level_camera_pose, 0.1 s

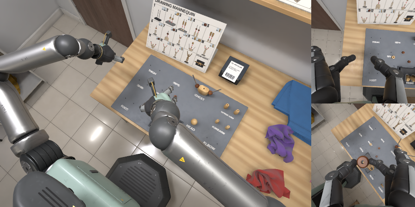R -62 678 242, -20 86 47, 93 1 38, 27, tips 0 -24 145, 23 80 144, 0 21 146, -23 78 145. L -254 783 520, 28 87 41, 83 0 -56, 36, tips 0 28 145, 23 -100 131, 0 -26 147, -23 -102 129. Base. Camera 1049, -8 94 32, 100 9 0
R484669311480586547593501538027t500500500i500500500m500500500r500500500 L436696380528587541583500444036t500500500i500500500m500500500r500500500 B500500500

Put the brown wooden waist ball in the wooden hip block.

R493668304478586546591500541011t500506498i500499500m500489497r500501499 Li500497497
